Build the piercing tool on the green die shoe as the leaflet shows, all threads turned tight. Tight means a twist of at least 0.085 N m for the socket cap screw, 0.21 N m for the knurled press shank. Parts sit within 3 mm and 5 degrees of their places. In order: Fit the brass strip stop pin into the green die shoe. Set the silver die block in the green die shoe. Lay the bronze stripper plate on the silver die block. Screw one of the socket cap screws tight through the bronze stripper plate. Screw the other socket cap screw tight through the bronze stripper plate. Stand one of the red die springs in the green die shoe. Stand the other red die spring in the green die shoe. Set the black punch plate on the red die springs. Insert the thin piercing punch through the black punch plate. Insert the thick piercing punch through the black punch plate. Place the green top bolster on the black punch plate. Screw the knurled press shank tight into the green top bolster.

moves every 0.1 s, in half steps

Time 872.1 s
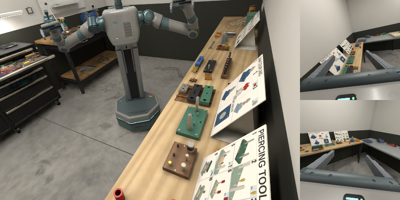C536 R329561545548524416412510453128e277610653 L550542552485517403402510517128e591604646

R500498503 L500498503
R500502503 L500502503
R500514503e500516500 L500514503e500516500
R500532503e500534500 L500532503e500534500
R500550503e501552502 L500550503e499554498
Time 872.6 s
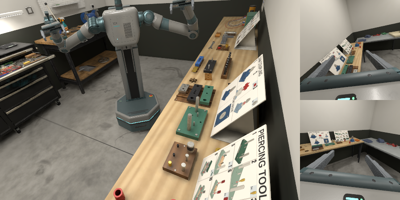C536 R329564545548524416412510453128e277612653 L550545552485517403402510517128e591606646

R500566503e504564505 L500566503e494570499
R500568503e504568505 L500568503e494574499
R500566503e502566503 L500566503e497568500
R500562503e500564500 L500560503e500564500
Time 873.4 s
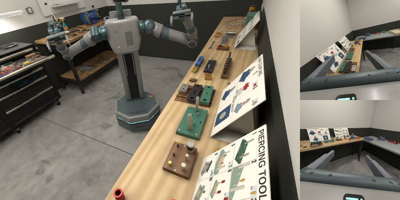C536 R329584546548524416412510453128e278631654 L550565552485517403402510517128e590626646

R500550503e496554495 L500550503e504550502
R500536503e494542492 L500536503e507534502
Re494524495
hold
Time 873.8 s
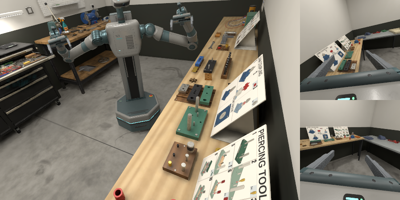C536 R329589546548524416412510453128e277638653 L550570552485517403402510517128e591632646

hold
hold
hold
B501499501
B503496504
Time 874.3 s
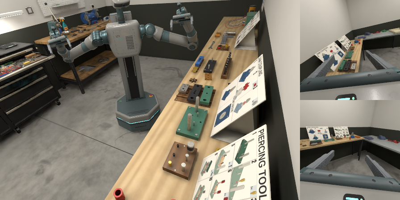C536 R329589545548524416412510453128e277638653 L550571552485517403402510517128e591632646

B507492508
B512487513
B517481517
R498502497 B521476522
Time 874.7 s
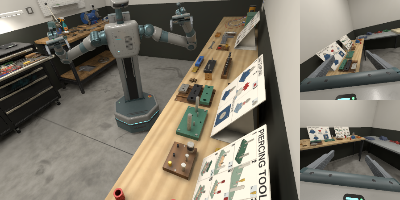C536 R329589538551524417414509450128e273638643 L550571551488517402401510514128e588632646

B524472526
B528469531
B532465534
B536461538
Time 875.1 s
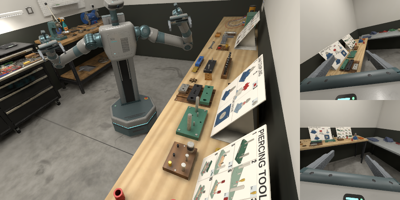C536 R329589516558524422419509443128e265638616 L548570548496517402401510505128e578632646

B539457541
B542455545
B545452547
B547450550
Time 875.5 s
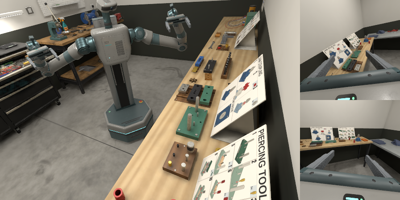C536 R333589484567524430426510433128e257638576 L546570544509517402401510493128e564632645

B549447552
B551446554
B553445554
B553444555
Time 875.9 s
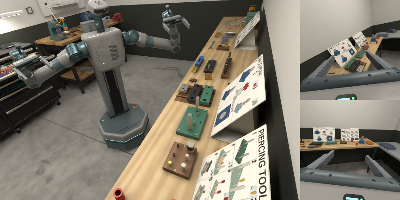C536 R343589447577524441437510423128e254638526 L544570538523517404403510478128e547632641

B553443556
B553443557
B554444556
B553445555
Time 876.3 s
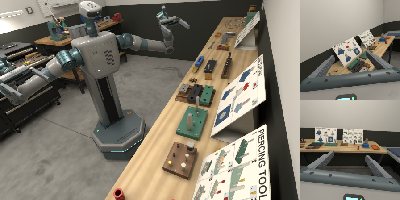C536 R359589410585524454451510414128e259638473 L544570532538517409408510463128e530632634

B552446554
B550447552
B548449550
B545451548
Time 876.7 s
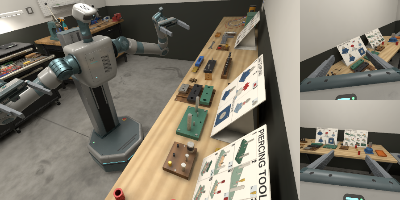C536 R381590377591524467464510407128e271638425 L545571526552517416414510449128e515632625

B543454546
B540456543
B537460539
B533463536
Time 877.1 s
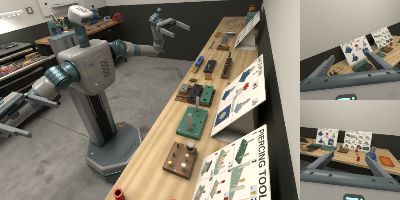C536 R401590353595524479476510403128e287638388 L546571521562518423421510439128e504632616

B530467532
B526471528
B522476523
B517481519
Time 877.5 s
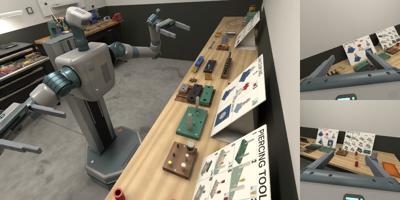C536 R417590339596524487484510402128e300638364 L547571518568518429427510433128e498632609

B513485515
B509490510
B505494505
hold
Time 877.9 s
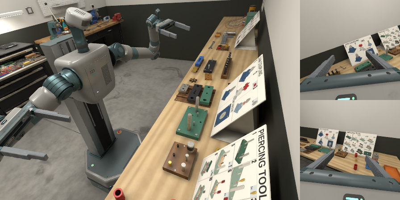C536 R423590334597524490487510401128e306638355 L547571517570518431429510430128e495632606

hold
R501500504502500499500 L500502503501500502496
R518508507510494497500 L510518493504496509500
R538520511520488493500 L520540483512492519492
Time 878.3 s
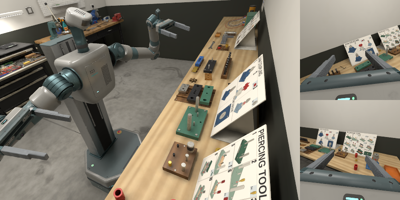C536 R423590335597524490488511401128e306638355 L547571517570519431429509430124e495631607

R560532520530482490500 L525564473516488528500
R572538526536480488500 L525580466521486534500
R568536527536480488500 L519578468520486533500
R558532524533482490500 L511570472519488528500
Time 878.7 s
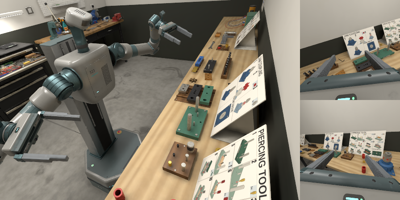C536 R433595338598519504498527404128e308640353 L551582512570535438432505427120e494619612

R548526521527486492500 L506562478515488524500e492404526
R544526522525486493500 L504558479512490523500e509434506
R550530523525486493500 L503564478514488525500e546478468
R558534527530484493500 L503570475516488528500
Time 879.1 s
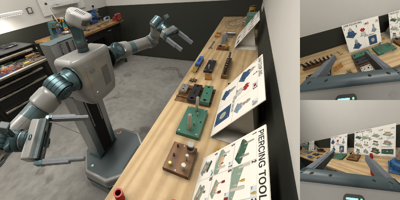C536 R441599341598514514507541409128e311641352 L553591509568549445436502423120e495607614

R567540532534482495500 L505578466519488531500e588522421
R579548541539478495500 L507586462522486536500e596520405
R587554555542474499500 L508592461525484539497
R596558570540470503500 L509594458526484541500e590516394
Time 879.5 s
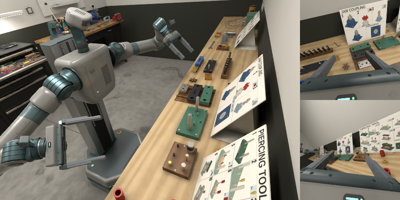C536 R452606346596507527518557420128e316642347 L554604504561565456442499419118e509611601

R600558582536466508500 L511596459526484541496e576500405
R601552594527464512500 L511594459526484541500e564484416
R594544597519464516500 L511588464525484536496e553478430
R575532586509470516500e579414415 L507568472519486528500e539478448
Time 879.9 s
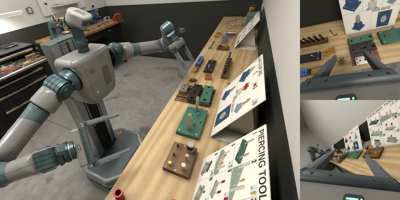C536 R468614359589506545528570435128e328638336 L556619497549582470449499414110e519610587

R557522569502476516500e567410427 L504548482513490520500e525482463
R542514556498480514500e560414440 L502532489508494514500e518486477
R536508551494482512500e560434450 L500524493507496512500e513490480
R533508547494484512500e565460461 L500522493506496511500e511492482
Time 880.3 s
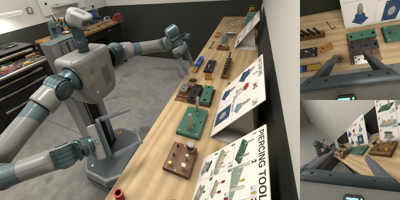C536 R477618369582512555531573439128e338626326 L557625494541588478453500412110e523607583

R533506543490484513500e570480467 L501516494
R533506540488484514500e577498472
R533502540485486514500e583512477
R533502540484486515500e594524482
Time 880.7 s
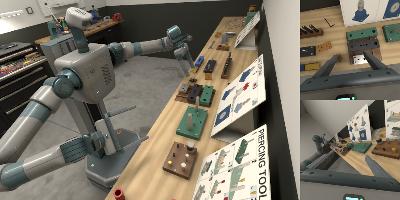C536 R482619376576520561531572438128e348624322 L557628493539590480455500411110e524607581

R539500541479486518500e614534484
R545500539472488523500e642540488
R551496531466490528500e658524486
R554494522460496530500e665496486
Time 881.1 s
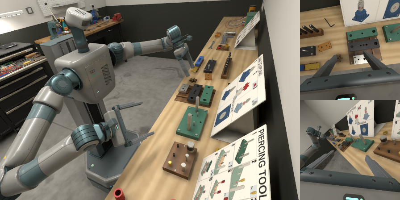C536 R488619382569536563528567431128e366629320 L557628493539590480455500411110e524607581

R553488507456502531500
R549484495455508529500
R546478481456514528500
R541476471458520527500
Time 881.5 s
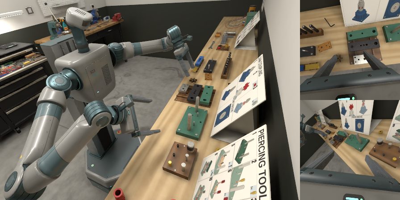C536 R496618382562559551517554417128e389623318 L557628493539590480455500411110e524607581

R538476461459524526500
R534476452460528523500
R531476444461532522500e585420506
R527478437463534521500e574418509
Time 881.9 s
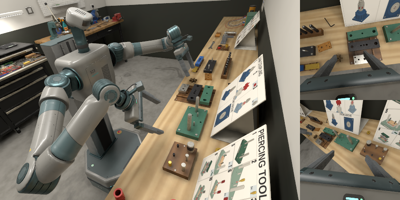C536 R502615375559576529500536407128e404613318 L557628494539590480455500411110e524607581

R525484431464538519500
R522490423466540518460
R519510416468542517460
R513532405472544516460
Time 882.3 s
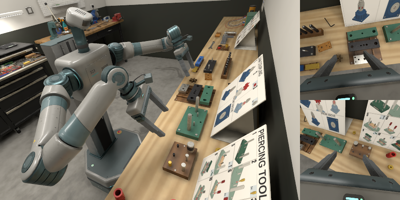C536 R506613364554584504478518404092e413603319 L557628494539590480455500411110e524607581

R509558396475544517460
R506578388478546514460
R502592403481538512475
R500596427486528508500
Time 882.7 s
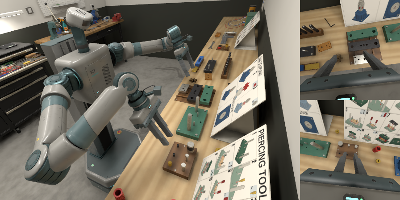C536 R508624349545588482455504411028e414604320 L557628494539590480455500411110e524607581

R499576458491516504500
R497548480
R498520494497504500500
R497508500
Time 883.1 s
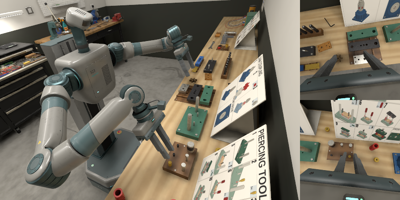C536 R508633343542588476449500414028e413608320 L557628494539590480455500411110e524607582

hold
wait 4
R497496500 L497496500
hold
hold
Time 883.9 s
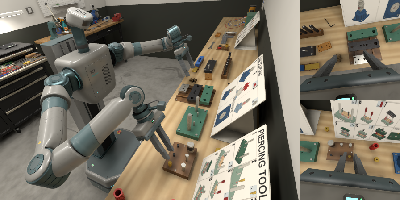C536 R508634343542588475449500414028e413608320 L557627493539590480455500411110e524607581

R498496501
hold
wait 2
R500522497
R504546495
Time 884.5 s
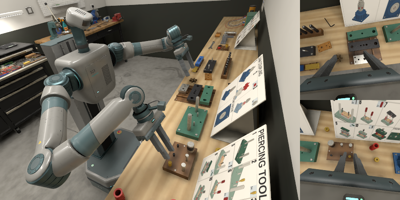C536 R508635343542588475449500414028e413608320 L557627493539590480455500411110e524607581

R505564494
R505566494500500500496
R502562496
R499556498
